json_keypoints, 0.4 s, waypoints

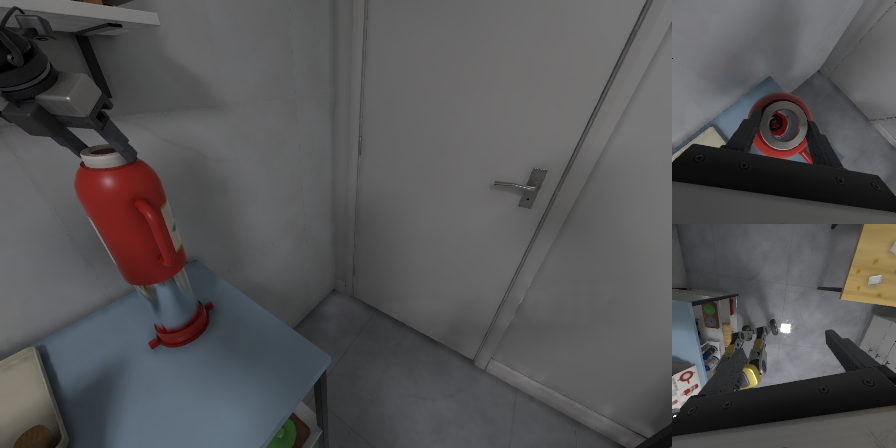R 345 -397 529, 0 0 -100, 0 -100 0, 110. L 414 494 455, 51 23 -83, 31 -95 -8, 61. Base. Head 16 31. Camera 126 25 564, 82 24 -52, 28 -96 0
{"right": {"points": [344.9, -397.0, 649.4, 344.9, -331.8, 529.5, 344.9, -461.8, 529.3]}, "left": {"points": [352.3, 466.0, 553.6, 426.4, 455.5, 451.4, 401.6, 532.5, 457.7]}, "base": [0.0, 0.0, 0.000], "head": [0.284, 0.542]}

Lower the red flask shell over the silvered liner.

{"right": {"points": [344.8, -397.1, 649.4, 344.9, -331.9, 529.5, 344.8, -461.9, 529.3]}, "left": {"points": [365.3, 501.7, 479.2, 433.9, 486.3, 375.7, 412.4, 554.0, 375.7]}}
